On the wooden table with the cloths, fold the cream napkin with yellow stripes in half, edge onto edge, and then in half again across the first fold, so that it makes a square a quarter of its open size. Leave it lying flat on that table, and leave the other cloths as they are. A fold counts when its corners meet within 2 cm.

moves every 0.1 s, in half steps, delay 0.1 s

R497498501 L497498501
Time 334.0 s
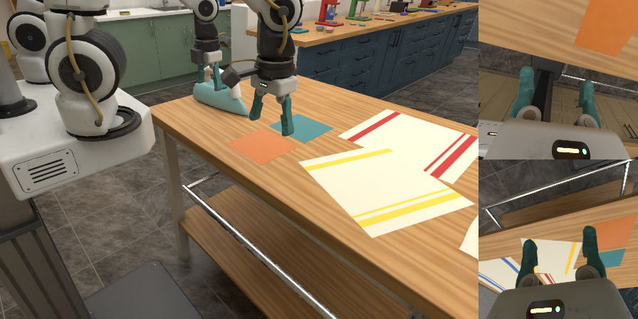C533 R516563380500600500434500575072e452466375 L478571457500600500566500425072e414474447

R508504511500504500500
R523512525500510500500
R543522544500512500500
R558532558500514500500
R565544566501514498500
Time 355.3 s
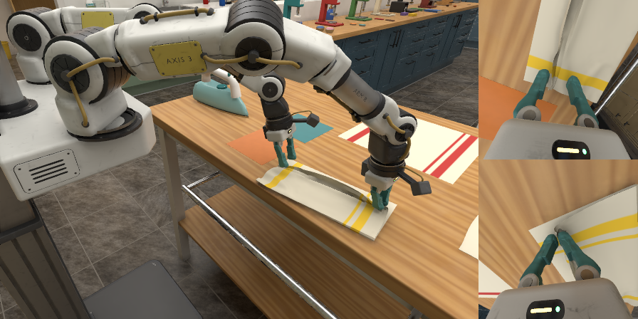C533 R580611378515599500422512438001e505520366 L533607415526595484441503419028e447528438

L496500500
L496512500
L497524501
L497526501
L497520501501500498500
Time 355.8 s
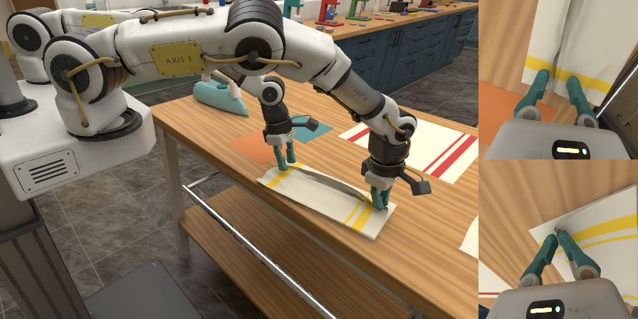C533 R580611378515599500422512438001e505520366 L533611415526595484441503419028e447531438

L496512503
L495506502
hold
hold
hold
L495502502500500500472
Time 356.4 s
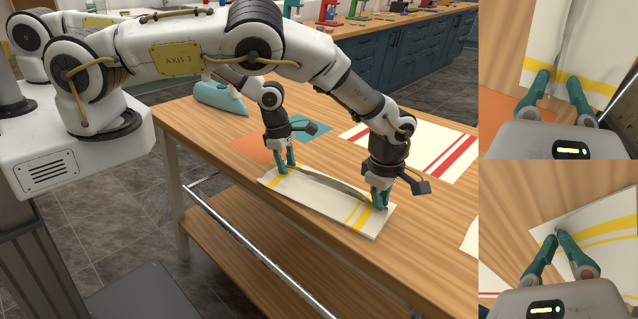C533 R580611378515599500422512438001e505520366 L533613415527595484441503419028e447534437

hold
hold
L496500500
hold
L496498500
hold
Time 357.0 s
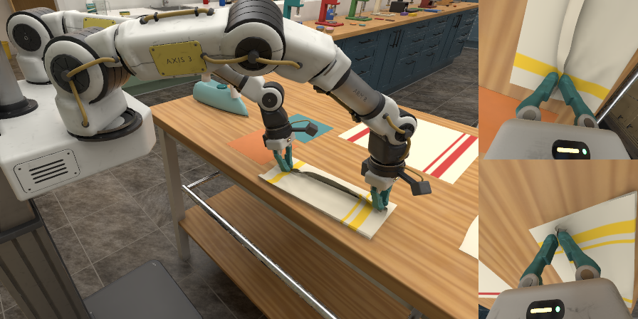C533 R580612378515599500422512438001e505520366 L533614415527595484441503419001e447534437

L495500502
hold
hold
L496502500
hold
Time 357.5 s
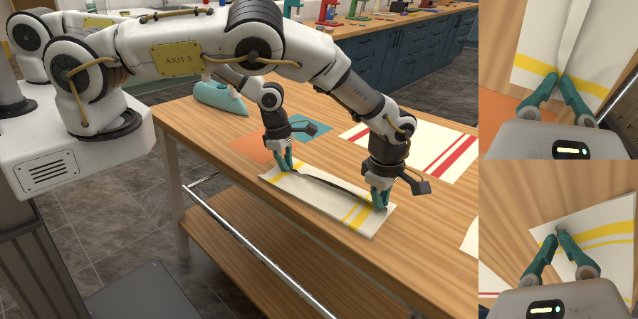C533 R580611378515599500422512438001e505520366 L533614415527595484441503419001e447534437

hold
hold
L496500500
hold
hold
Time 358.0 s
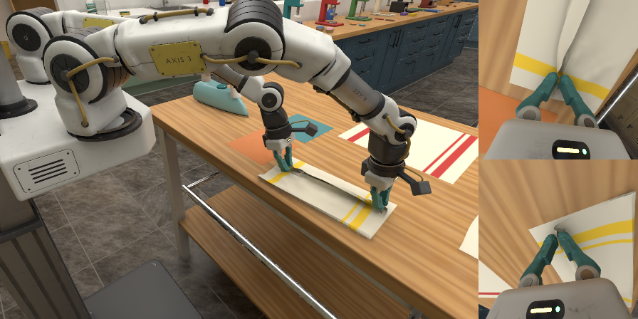C533 R580611378515599500422512438001e505520366 L533614415527595484441503419001e447534437

hold
hold
hold
hold
R496482498502498501500 L494486499502502501500
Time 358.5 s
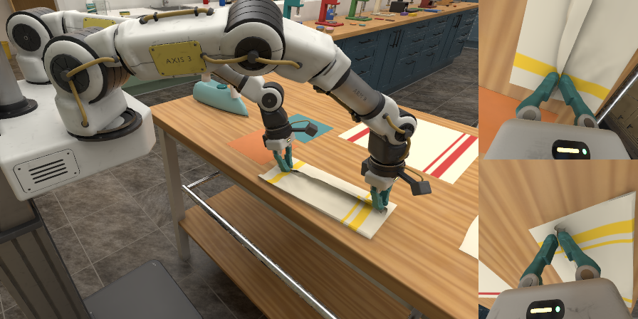C533 R580611378515599500422512438001e505520366 L533614415527595484441503419001e447534437

R493466496501494503500 L492470498501504503500
R490448493502492505500 L491450496501504503500
R485438490502492505500 L486436493501504503500
R478426480502494505500 L480422486501504503500
R470420471502494505500 L476414481500504504500
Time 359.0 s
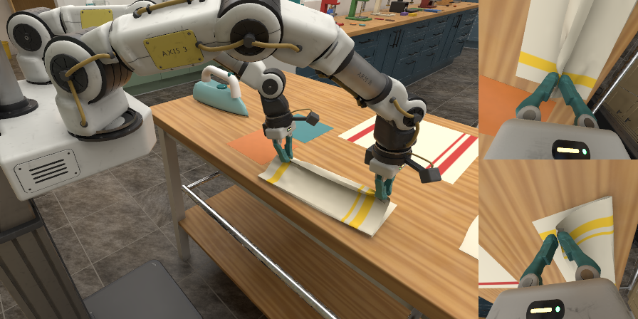C533 R578601376512599502425510434001e503514364 L531604414524596484439503421001e447526438

R461422458502492505500 L470416474500504504500
R455432451502492505500 L465422471500504504500
R458450455504492506500 L467440472501504503500
R465468463503494508500 L473460478501504503500
R479484479500496504500 L484480488501504503500
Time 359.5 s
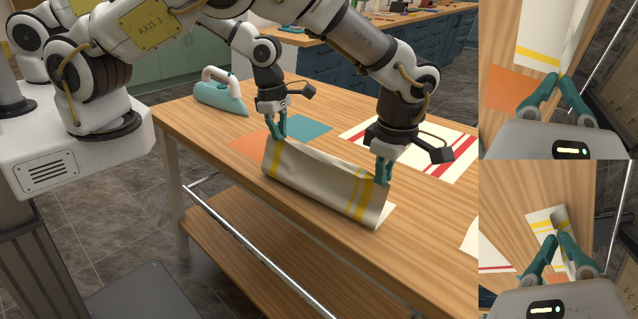C533 R569585366507600505429509430001e495499356 L525585408521596484436502423001e443508438

L491492496
hold
hold
hold
hold
